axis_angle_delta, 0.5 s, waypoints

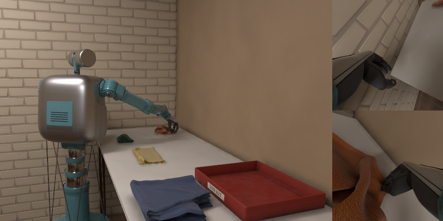R 615 -532 17, 0 0 -100, 67 -74 0, 1, tips 15 36 125, 21 51 126, 3 53 125. L 453 87 152, 0 0 -100, -100 0 0, 30, tips 15 -24 124, 21 -69 126, 4 -70 126. Base. Camera -1611 -1014 520, 96 23 -14, 24 -97 1

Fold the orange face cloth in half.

right position: -5.0 -2.3 3.0; rotation: 1.00 0.08 -0.04 0.3; gripper: 0.0; thumb: 0.4 3.2 -1.5; index: -0.2 -2.2 -1.1; middle: 0.1 -0.9 -0.4
left position: 0.0 0.0 0.0; gripper: 3.1; thumb: 0.0 0.0 0.0; index: 0.0 0.0 -0.1; middle: 0.0 0.0 0.0
base: 0.0 0.0 0.0
